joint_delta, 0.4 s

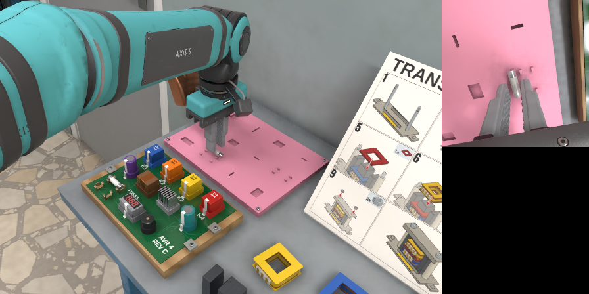R joints -20 -4 111 0 72 -67, 571 190 41, 0 0 -100, -100 4 0, 14. Camera 116 -242 541, 57 52 -63, 70 -71 4

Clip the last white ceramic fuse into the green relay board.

R500501505498491500500
